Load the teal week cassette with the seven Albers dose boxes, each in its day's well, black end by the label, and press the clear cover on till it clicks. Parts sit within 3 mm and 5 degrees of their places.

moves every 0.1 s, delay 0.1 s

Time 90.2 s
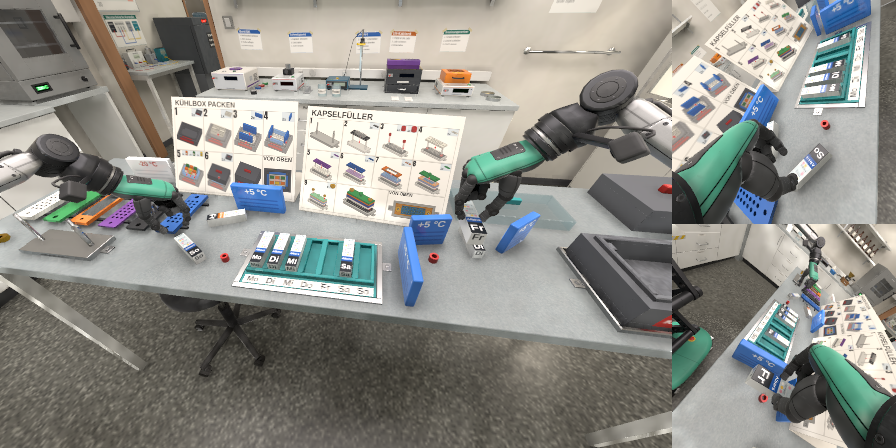C541 R553573344501600500401501515011t515530624i516565625m507545563r490542556l478542551e612551272 L401595360500600499420500440017t515476624i515431625m507457574r490460566l478461559e377543265 E503536

R443500507500499501500e479501526
R443499507e476501526
R443500507501499500500e473502526
R444500507501498500500e471501526
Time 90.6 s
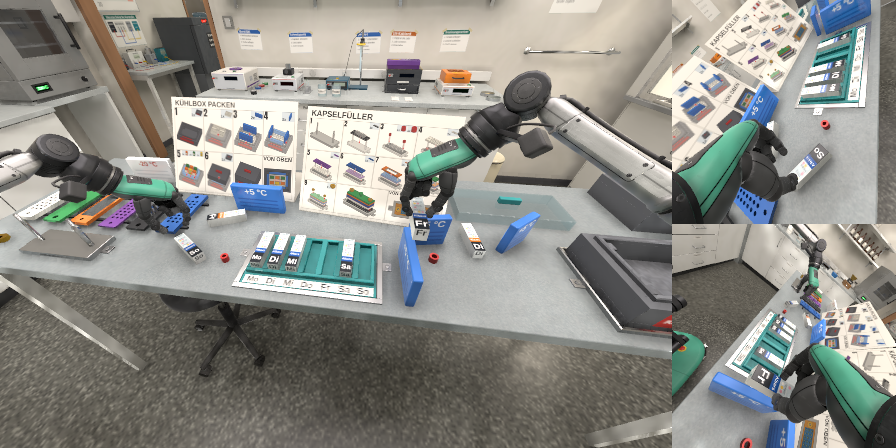C541 R532573346501600499401501514011t515530624i516565625m507545563r490542556l478542551e604551280 L401595360500600499420500440017t515476624i515431625m507457574r490460566l478461559e377543265 E503536

R444501507e469500525
R444502508
R446508507501499501500
R449518506
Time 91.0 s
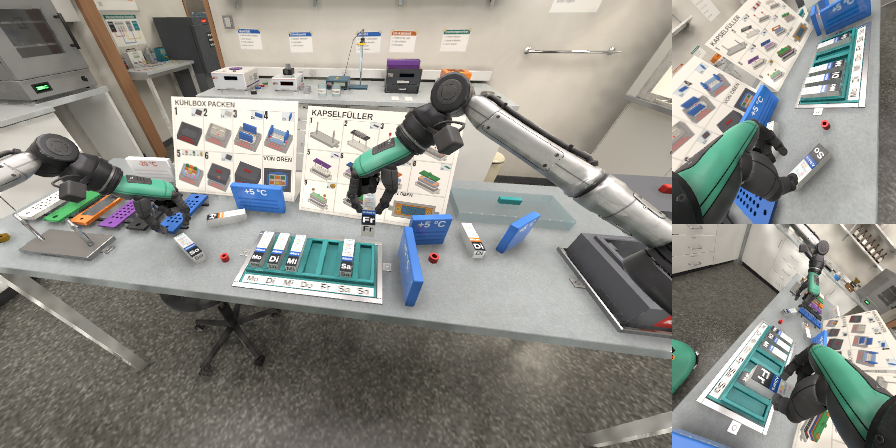C541 R509574348501600499401501512011t515530624i516565625m507545563r490542556l478542551e591551291 L401595360500600499420500440017t515476624i515430625m507457574r490460566l478461559e377543265 E503536

R458531505
R470543504500500500500
R483548503e488518500
R493545501e497516496
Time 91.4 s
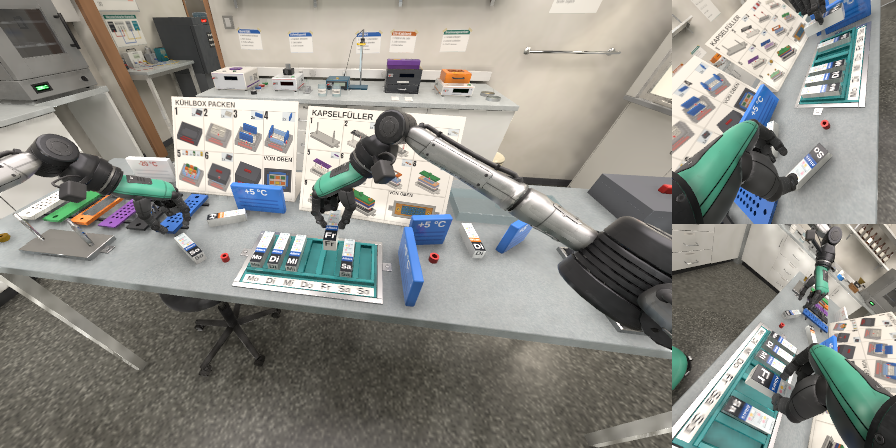C541 R492588350501600499401501511011t515530624i516566625m507545563r490542556l478542551e579555296 L401595360500600499420500440017t515476624i515431625m507457574r490460566l478461559e377543265 E503536

R499537500
R501528500
R501517500
R500508500
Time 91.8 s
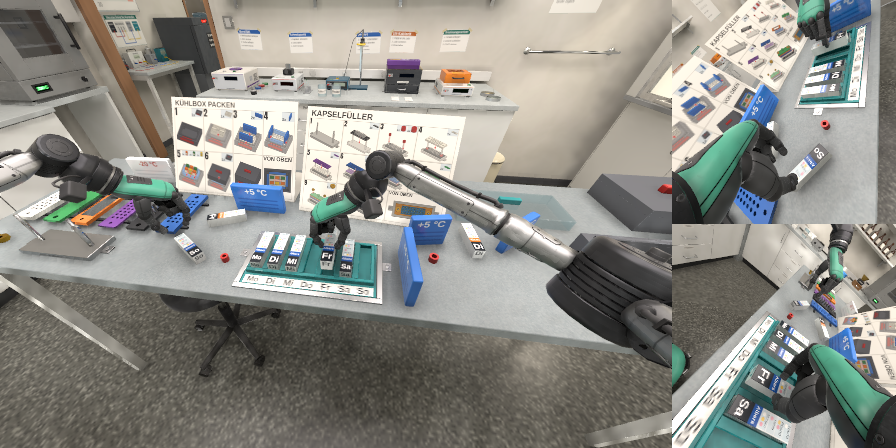C541 R491602350500600499401500511011t515530624i516565625m507545563r490542556l478542551e577561294 L401595360500600499420500440017t515476624i515431625m507457574r490460566l478461559e377543266 E503536

hold
hold
hold
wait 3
R501501499505500500500
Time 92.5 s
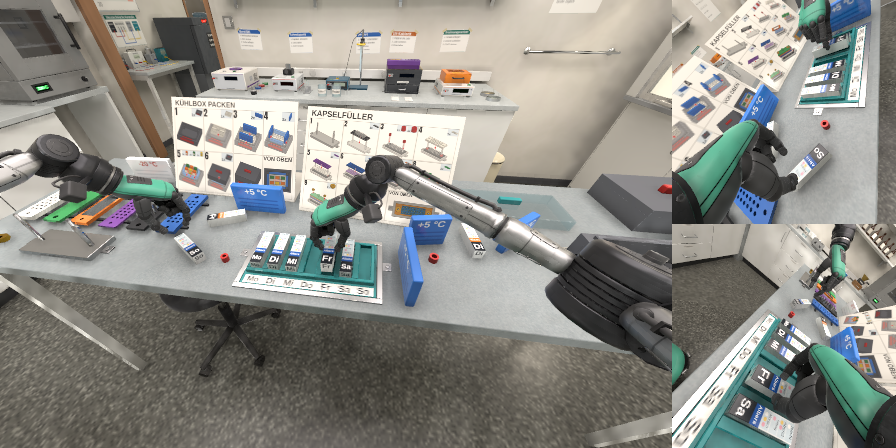C541 R491603350500600499401500511011t515530624i516565625m507545563r490542556l478542551e577562294 L401595360500600499420500440017t515476624i515431625m507457574r490460566l478461559e377543265 E503536

R501502498510500500500
R501505498
R501507499503501500500
R500506499
